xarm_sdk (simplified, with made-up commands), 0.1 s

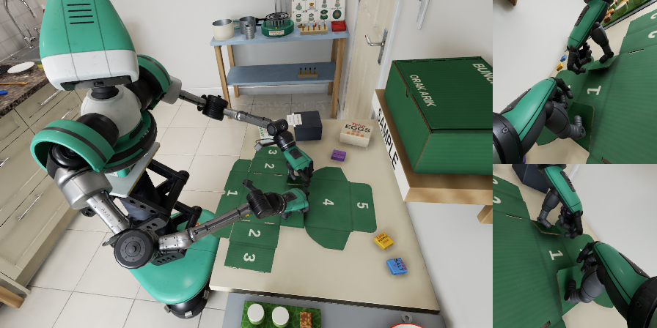R 646 -68 21, 17 17 -97, 68 69 24, 25, tips 16 19 106, 16 75 107, 6 44 74, -10 40 66, -21 39 60. L 649 47 21, 17 -17 -97, -66 71 -24, 25, tips 16 -19 107, 16 -75 107, 6 -43 74, -10 -40 66, -21 -39 59. Base. Camera 681 -636 784, -23 69 -69, 97 20 -11
right.set_servo_cartesian([645.9, -67.8, 21.1, 166.0, 0.0, 135.3])
right.set_gripper_position(224)
right.move_thumb(16.1, 18.8, 106.4)
right.move_index(16.4, 74.5, 107.4)
right.move_middle(5.8, 43.7, 74.1)
right.move_ring(-9.7, 39.7, 66.1)
right.move_little(-21.3, 39.0, 59.6)
left.set_servo_cartesian([649.3, 47.5, 20.7, -166.4, 0.5, -137.1])
left.set_gripper_position(220)
left.move_thumb(16.0, -19.0, 106.5)
left.move_index(16.3, -74.5, 107.4)
left.move_middle(5.9, -43.2, 74.2)
left.move_ring(-9.7, -40.1, 66.0)
left.move_little(-21.1, -39.1, 59.3)
base.move(0.0, 0.0, 0.0)

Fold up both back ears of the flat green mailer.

right.set_servo_cartesian([644.8, -72.3, 53.5, 168.8, 0.1, 139.3])
right.set_gripper_position(225)
right.move_thumb(16.2, 18.8, 106.5)
right.move_index(16.4, 75.0, 107.7)
right.move_middle(5.8, 43.7, 74.2)
right.move_ring(-9.7, 39.8, 66.0)
right.move_little(-20.7, 39.1, 60.0)
left.set_servo_cartesian([647.5, 51.8, 52.1, -169.3, 0.8, -141.7])
left.set_gripper_position(225)
left.move_thumb(16.0, -18.9, 106.6)
left.move_index(16.2, -74.6, 107.4)
left.move_middle(6.3, -43.4, 75.0)
left.move_ring(-9.7, -40.7, 66.1)
left.move_little(-20.7, -39.1, 60.0)
